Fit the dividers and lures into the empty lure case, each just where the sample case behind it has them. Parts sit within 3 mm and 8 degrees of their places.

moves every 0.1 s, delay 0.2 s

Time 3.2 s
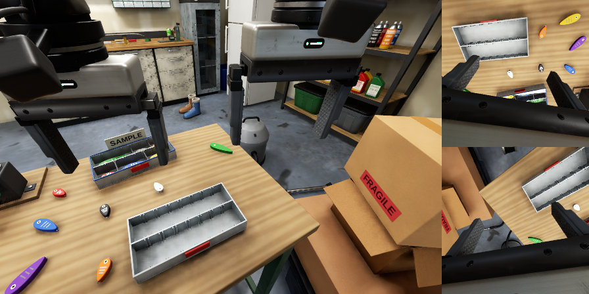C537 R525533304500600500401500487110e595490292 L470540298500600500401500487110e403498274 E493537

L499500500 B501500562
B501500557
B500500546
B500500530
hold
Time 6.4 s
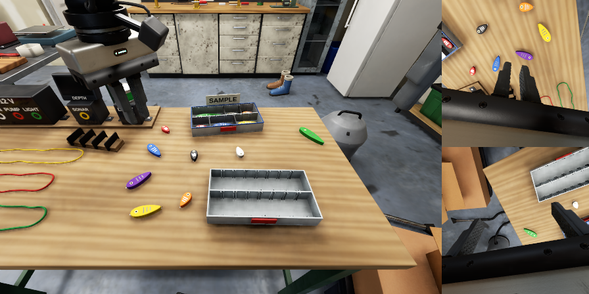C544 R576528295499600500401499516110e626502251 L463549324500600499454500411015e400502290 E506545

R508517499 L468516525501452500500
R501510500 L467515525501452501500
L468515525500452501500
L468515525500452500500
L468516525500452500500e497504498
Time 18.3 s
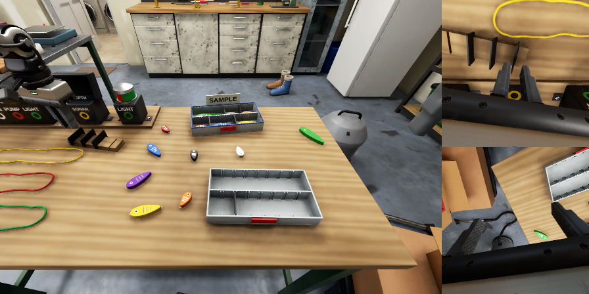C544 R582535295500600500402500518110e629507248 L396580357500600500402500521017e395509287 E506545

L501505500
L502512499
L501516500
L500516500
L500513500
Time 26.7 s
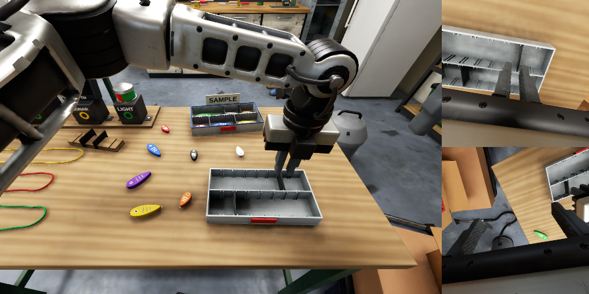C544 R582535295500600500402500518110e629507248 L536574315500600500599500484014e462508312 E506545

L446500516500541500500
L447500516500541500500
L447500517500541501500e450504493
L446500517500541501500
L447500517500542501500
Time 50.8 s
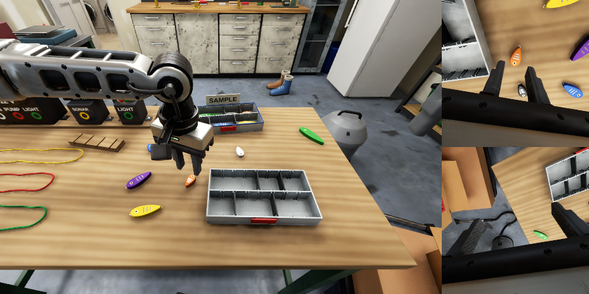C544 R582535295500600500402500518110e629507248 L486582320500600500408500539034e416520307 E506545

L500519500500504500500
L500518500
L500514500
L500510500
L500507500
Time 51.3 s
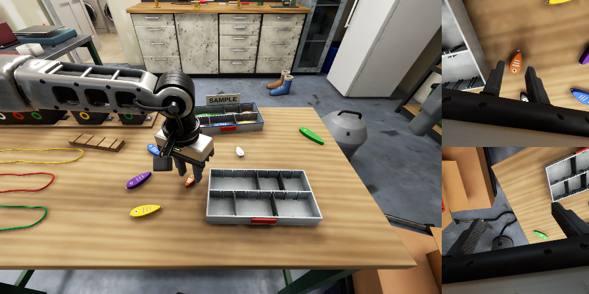C544 R582535295500600500402500518110e629507247 L486591320500600500410500544034e416525307 E506545

hold
hold
L500500500500500499482
hold
hold
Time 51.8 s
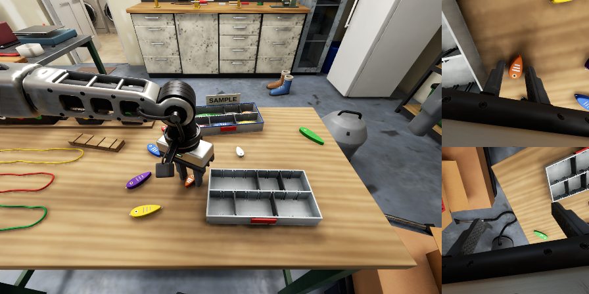C544 R582535295500600500402500518110e629507248 L486593320500600500410500544034e416526307 E506545

hold
hold
L500500500500500500494
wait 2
L500495500
L500489500
L500481500e501486499
L501475500500499501500e500484499
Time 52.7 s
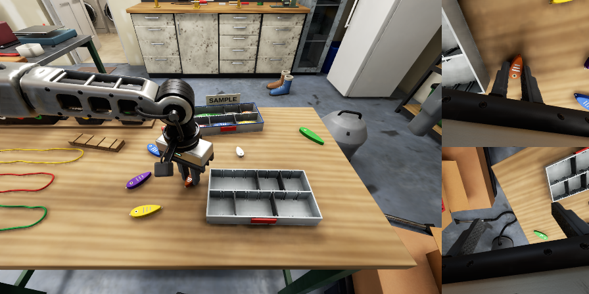C544 R582535295500600500402500518110e629507247 L486591320501600500410501544020e416525307 E506545

L509468499500492501500e507484502
L519466498500483500500e515483505
L531475497500471500500e529485510
L541487497500461500500e538487512
L546496496500456500500
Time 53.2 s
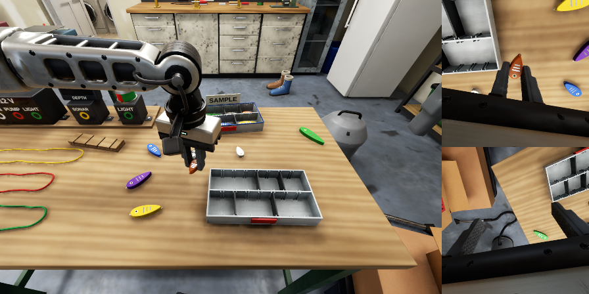C544 R582535295500600500402500518110e629507248 L494576319500600500402500521020e423516309 E506545

L546499496500455500500
L546500496500455500500
L546500496501455499500
L546500495501455499500
L546500495500455499500
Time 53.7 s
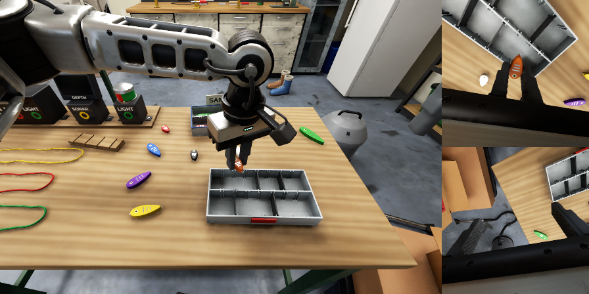C544 R582535295500600500402500518110e629507248 L518575317499600500418499443020e447512314 E506545

L546501496500456500500
L544503497500458500500
L537509497501463500500
L529514497501471499500
L517515498500483499500
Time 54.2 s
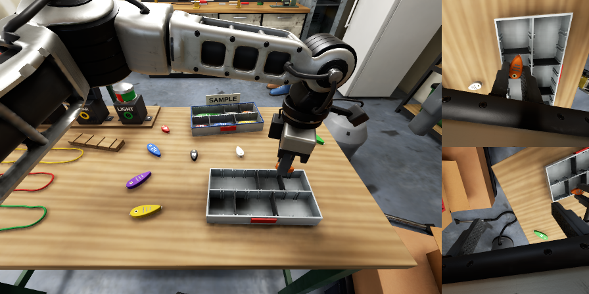C544 R582535295500600500402500518110e629507248 L542577315499600500481500402020e470513311 E506545

L508513499500492499500
L502508500
hold
hold
hold
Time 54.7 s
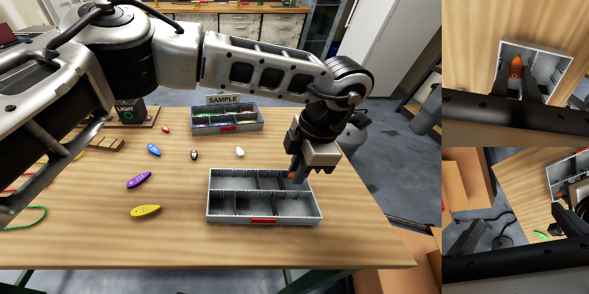C544 R582535295500600500402500518110e629507248 L547582314500600500498500400020e475515310 E506545

L499502501
L499506501
L499511501
L500515500
L500517500e503505500
L500516500
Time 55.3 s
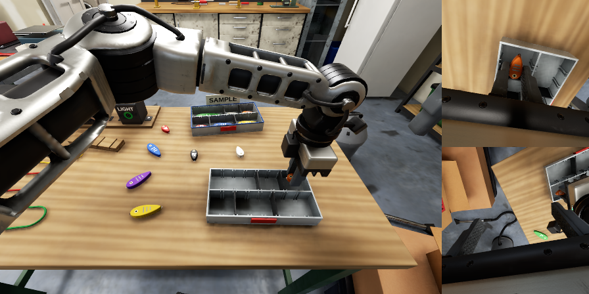C544 R582535295500600500402500518110e629507248 L546586314500600500498500400020e475518310 E506545

L500512500
L500509500
hold
L500501500
hold
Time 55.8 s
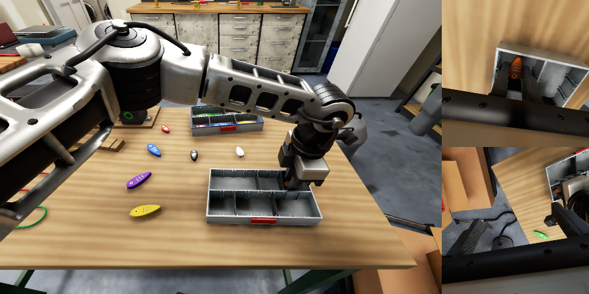C544 R582535295500600500402500518110e629507248 L546592314500600500498500400020e476520310 E506545

hold
L500500500500500500510
L500500500500500500505
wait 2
L500496500
L500489500
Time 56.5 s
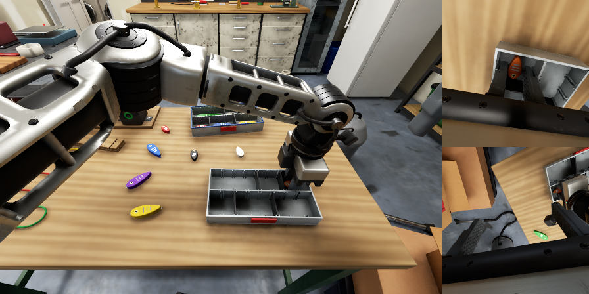C544 R582535295500600500402500518110e629507248 L546592314500600500498500400025e476520310 E506545

L500480500
L500472500
L497470503500493501500
L490473510500481501500
L484481516500469500500
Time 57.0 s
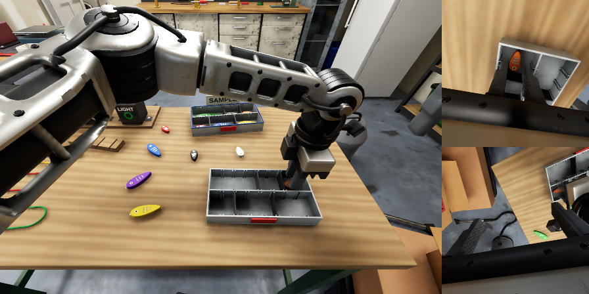C544 R582535295500600500402500518110e629507248 L546583314500600500499500400025e475514310 E506545

L479491521500460500500
L477498524500455500509
L476500525500453500500
L476500524500453500500
L476500524500453500500
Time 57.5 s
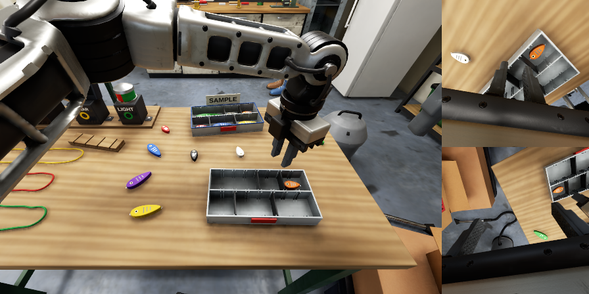C544 R582535295500600500402500518110e629507248 L536576325500600500561500421034e465510311 E506545

L476500525500454500500
L476500524500454500500
L478503522500457500500e488495500
L481509519500463500500
L487512514500474500500
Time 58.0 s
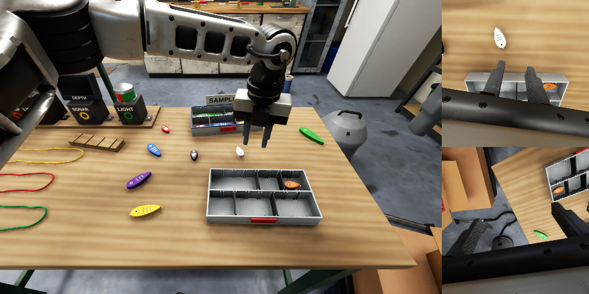C544 R582535295500600500402500518110e629507247 L523576337500600500600500494034e457508312 E506545

L493514508500486501500
L497511502500494501500
L500506500
hold
hold
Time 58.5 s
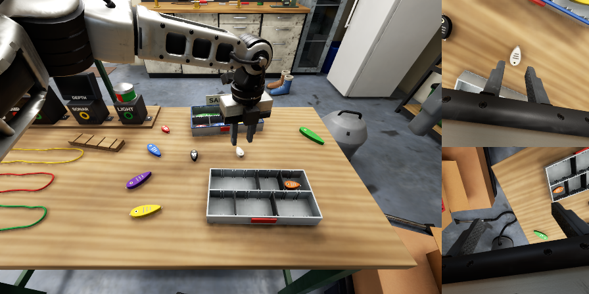C544 R582535295500600500402500518110e629507248 L518582342500600499596500528034e455509313 E506545

hold
L500504499
L500510499501501500500
L500516499
L500519499500501500500
L500518500
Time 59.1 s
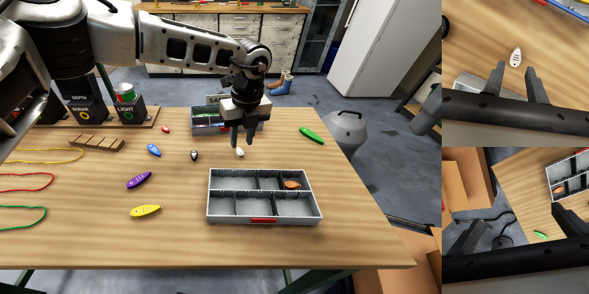C544 R582535295500600500402500518110e629507248 L519585342500600500596500527034e456511313 E506545

L500514500
L500510500
L500507500
hold
hold
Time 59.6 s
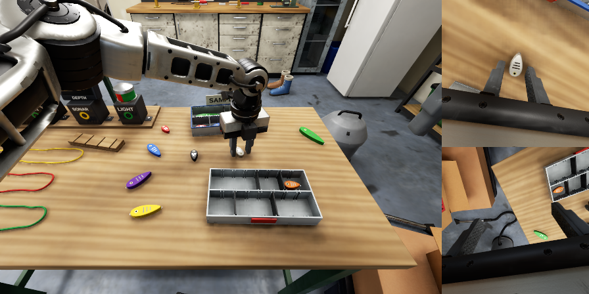C544 R582535295500600500402500518110e629507248 L519593342500600500596500526034e456515314 E506545

L500500500500500500482
hold
hold
hold
hold
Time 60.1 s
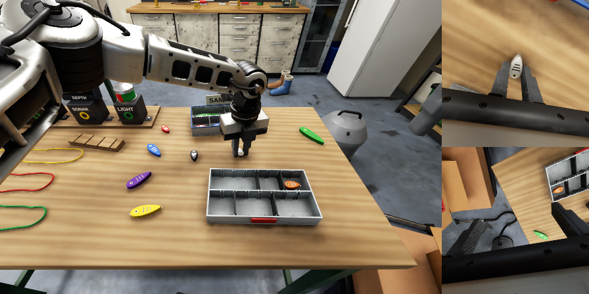C544 R582535295500600500402500518110e629507248 L519593342500600500596500526020e456515314 E506545

L500500500500500500494
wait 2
L500495500
L500489500
L500480500
L501474499500502500500
L503471493500513500500
L506473487500525500500
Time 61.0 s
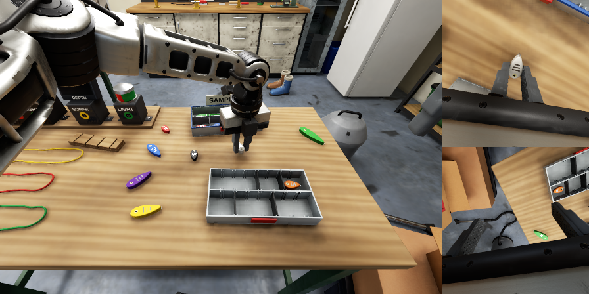C544 R582535295500600500402500518110e629507248 L519586342500600500597500525020e456511313 E506545

L509483481500536500500
L511495478499542500500
L513500476499545500500
L513500476500546500500
L512500476500546500500
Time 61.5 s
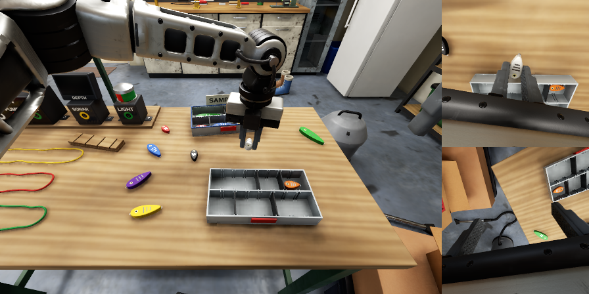C544 R582535295500600500402500518110e629507247 L524578332500600500592500461020e456509312 E506545

L511501476500546500500e506499499
L511501476500546500500e507500499
L512500477500544500500
L510502480499539500500
L508505484499532500500
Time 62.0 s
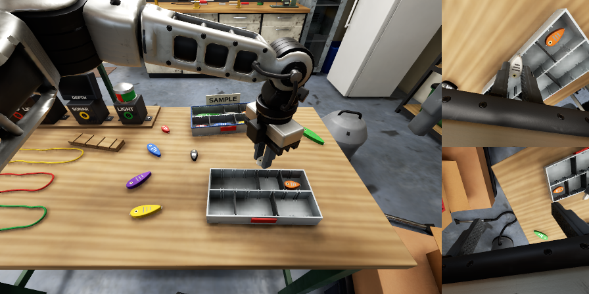C544 R582535295500600500402500518110e629507248 L530578319500600501532501405020e459509312 E506545

L505509489500521500500
L503510494500510500500
L501507498500504499500
hold
L500500500500500500500
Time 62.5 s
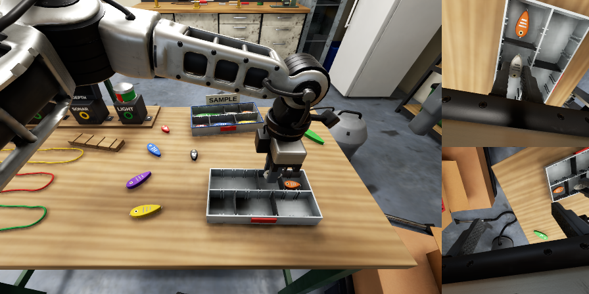C544 R582535295500600500402500518110e629507248 L533582314500600500498500400020e462512313 E506545

L500500500
hold
L499503501
L499507502500499500500
L499512501
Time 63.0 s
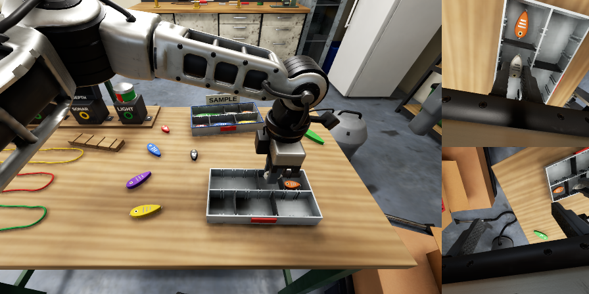C544 R582535295500600500402500518110e629507248 L532582314500600500498500400020e462513313 E506545

L500515500
L500516500
L500516501
L500513500
L501509500
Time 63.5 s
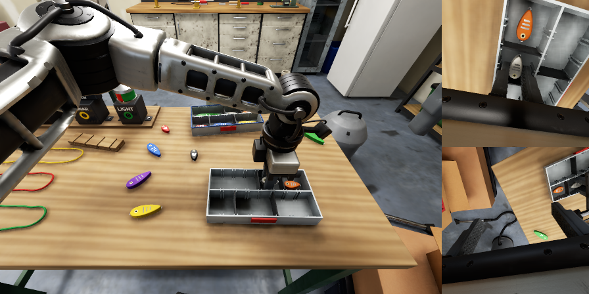C544 R582535295500600500402500518110e629507248 L532590315500600500499500400020e462517313 E506545

hold
hold
hold
L500501500500500500510
L500501500500500500505
hold
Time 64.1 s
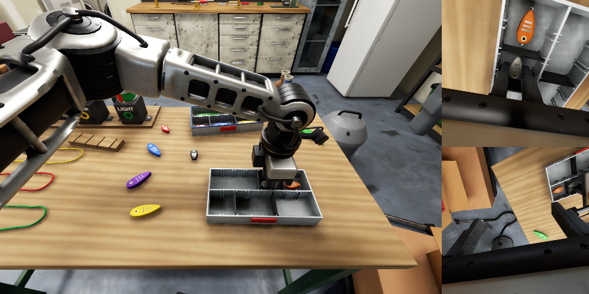C544 R582535295500600500402500518110e629507248 L532592315500600500499500400020e463518314 E506545

hold
L500499500
L500492500
L499484500
L500475500
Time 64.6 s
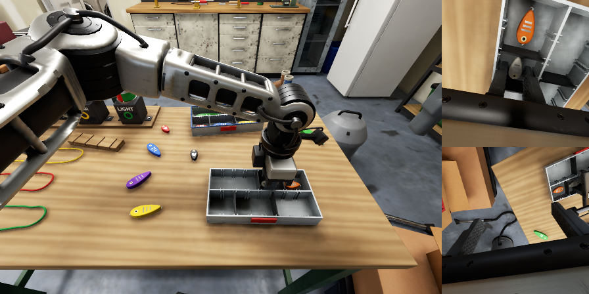C544 R582535295500600500402500518110e629507248 L532591315500600500499500400025e462517314 E506545

L499469501
L492467506500502501500
L484470512500505501500
L472481521500509500500
L462493529500512500509
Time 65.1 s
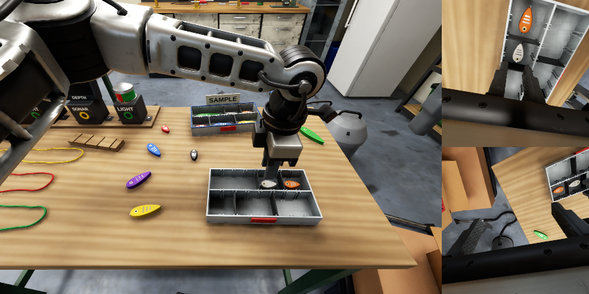C544 R582535295500600500402500518110e629507248 L529576317500600500495500400025e458510313 E506545

L456499533500514500500
L456500533500514500500e464503499
L456501532500514500500e466502497
L457500533500514501500
L457500533500514501500
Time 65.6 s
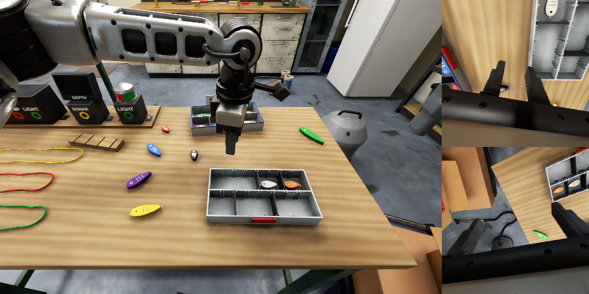C544 R582535295500600500402500518110e629507248 L507574334500600500471500404034e438511312 E506545

L457500533500514500500
L456500533500514500500
L456500533500514500500
L457500532500514500500
L457500532500514500500
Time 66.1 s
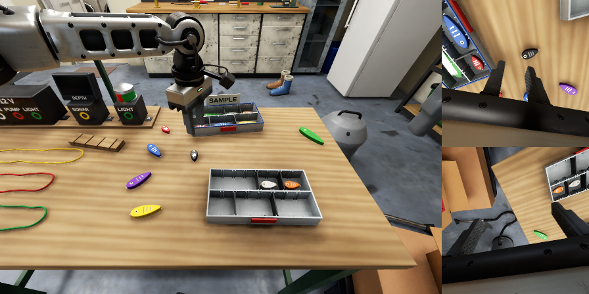C544 R582535295500600500402500518110e629507247 L483574351500600500448500415034e425515310 E506545

L457500532500514501500
L459502531501513501500
L468510525501511500500
L477517518500508500500
L487519510
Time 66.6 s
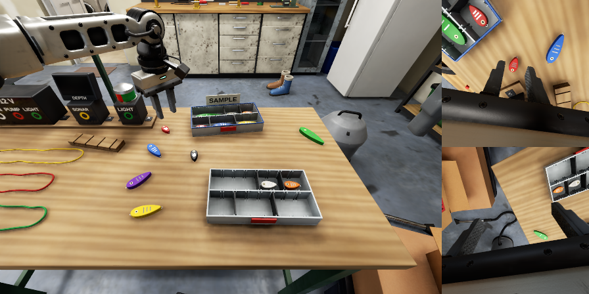C544 R582535295500600500402500518110e629507247 L462576367500600500429500429034e420519309 E506545

L496515504
L500508500
L501502500501501500500
L500500500
L500500500500500500500
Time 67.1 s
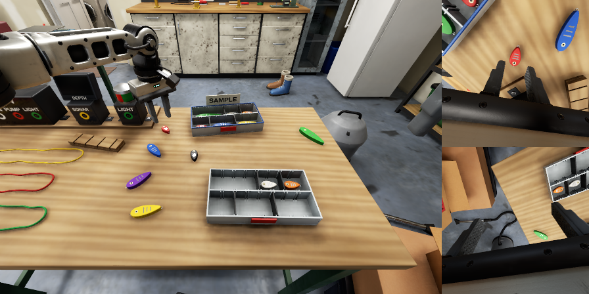C544 R582535295500600500402500518110e629507248 L459582370500600500427500432034e420522309 E506545

hold
hold
L500505500
L500510500
L500516500
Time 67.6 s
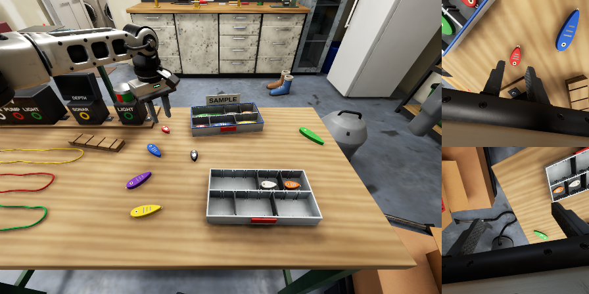C544 R582535295500600500402500518110e629507248 L459583370500600500427500432034e420522309 E506545

L500519500
L500518501
L500515500
L500510500
L500506500
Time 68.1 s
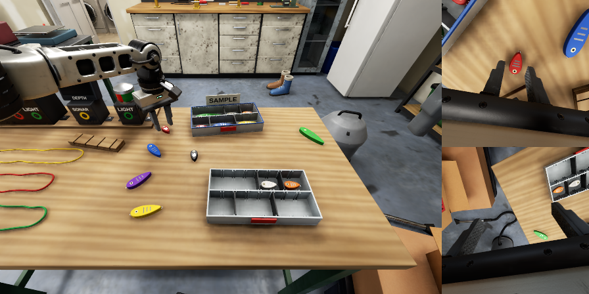C544 R582535295500600500402500518110e629507247 L459592370500600500427500432034e421526310 E506545

L500503500
hold
hold
L500500500500500500482
hold
hold
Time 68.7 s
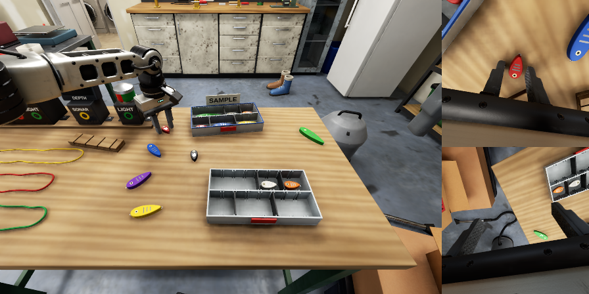C544 R582535295500600500402500518110e629507248 L459593370500600500427500432034e421527310 E506545

hold
hold
L500500500500500500494
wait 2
L500495500e500493499
L500489500
L501480500
L501472498
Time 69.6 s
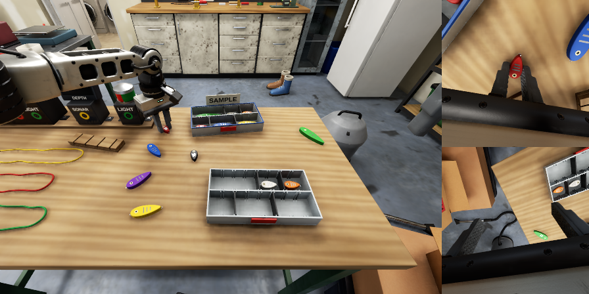C544 R582535295500600500402500518110e629507248 L459591370500600500427500432020e421524310 E506545

L505465492500498500500
L511464484500494500500
L519476470500490500500
L526490459500486500500
L530499454499485500500
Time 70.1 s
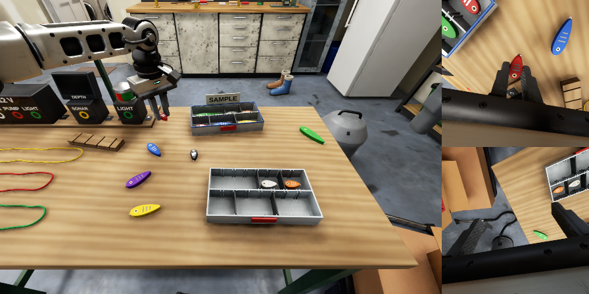C544 R582534295500600500402500518110e629507248 L462575365500600501431500428020e418516307 E506545

L531500453499484500500
L531501453499484500500
L531500453500484500500
L531501453500484499500e507491502
L531501453499484499500
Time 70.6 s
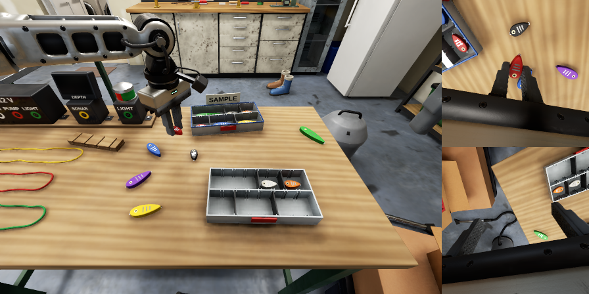C544 R582534295500600500402500518110e629507248 L478574341499600500453500412020e416513305 E506545

L531500453499484500500
L530500453500484500500
L530500454500484500500
L529501455499485500500
L525508463499487500500
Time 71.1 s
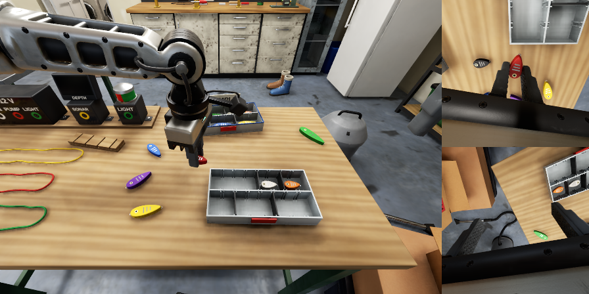C544 R582535295500600500402500518110e629507248 L494575315500600501481501402020e425509309 E506545

L519514472500490499500e523499506
L510517484500494499500e514502504
L504514494
L501509499
hold
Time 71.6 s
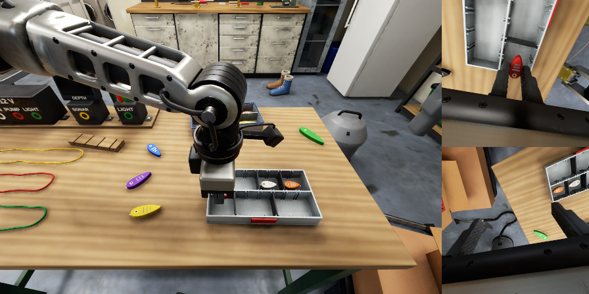C544 R582535295500600500402500518110e629507248 L504581300500600500498500400020e435509312 E506545

hold
hold
L499502501
L498506500
L499511500
L500514500
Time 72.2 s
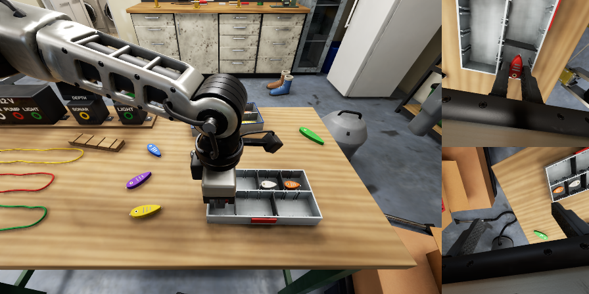C544 R582535295500600500402500518110e629507248 L504583300500600500498500400020e435510312 E506545

L500516500
L500516500
L500513500
L500508500
L500504500
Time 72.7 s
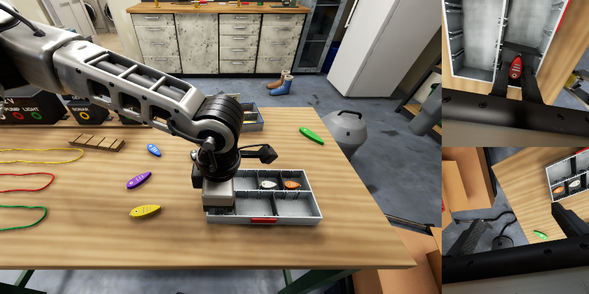C544 R582535295500600500402500518110e629507247 L504591300500600500498500400020e436515313 E506545

hold
hold
L500500500500500500510
L500500500500500500505
L500499500
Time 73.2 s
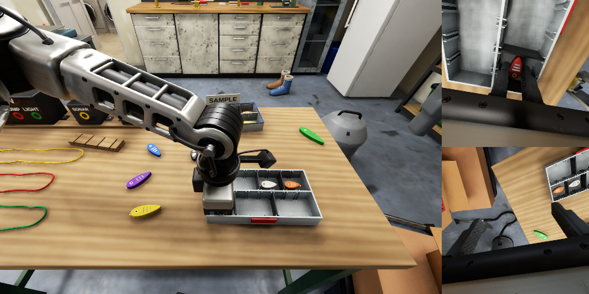C544 R582535295500600500402500518110e629507248 L504592300500600500498500400022e436515313 E506545

L500493500
L500485500500500500493
L500475500500500500504
L499468502500501500500
L490468509500504500500
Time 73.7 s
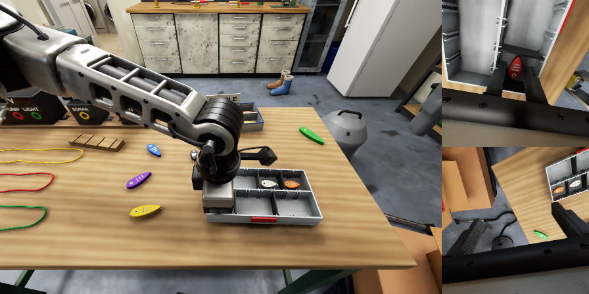C544 R582535295500600500402500518110e629507247 L504588300500600500498500400028e435512312 E506545

L480472519500509500500
L469482530500514500500
L461491537500518500514e461502485
L457498540500519500500
L457500540500520501500
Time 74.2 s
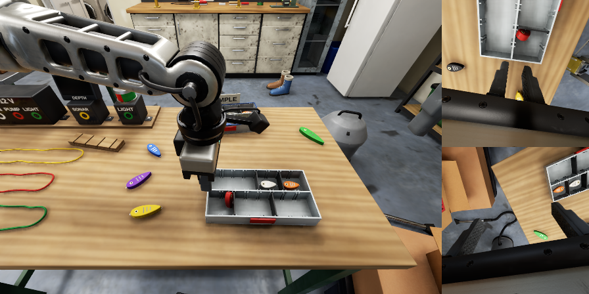C544 R582535295500600500402500518110e629507248 L494574310500600500483500402036e420509307 E506545

L457501540500520501500
L457501541500520500500
L458501541500520500500
L459503539500520501500
L464509534501517501500
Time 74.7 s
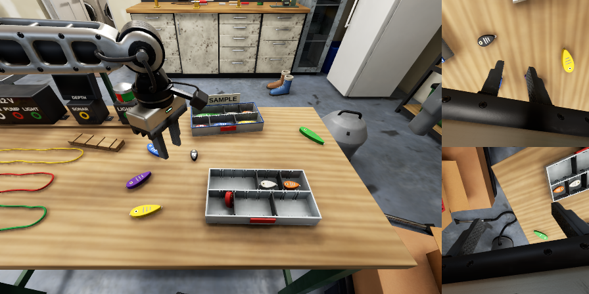C544 R582535295500600500402500518110e629507248 L471574332501600500449500414037e405515299 E506545

L472515526501513500500
L483518516500508500500e498504499
L493516507e500504501
L499508502e501501501
L500503500501501500500e500500500
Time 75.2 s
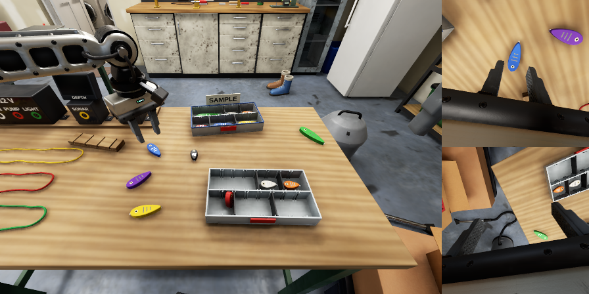C544 R582535295500600500402500518110e629507248 L456580345500600499430500428037e403518298 E506545

hold
hold
L501505500
L501510500
L500516500
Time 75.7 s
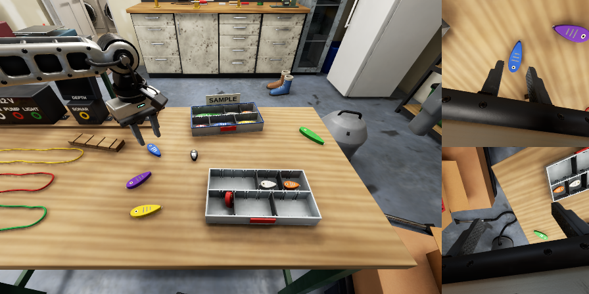C544 R582535295500600500402500518110e629507248 L456582346500600500430500429037e403519298 E506545

L500519500500499500500
L500518499
L500514500
L500510500
L500506500
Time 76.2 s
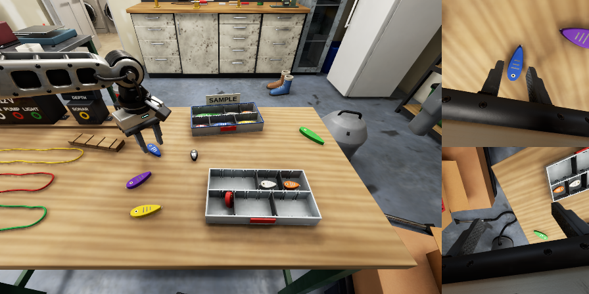C544 R582535295500600500402500518110e629507248 L456591345500600500430500428037e403522299 E506545

L500503500
hold
hold
L500500500500500500482
hold
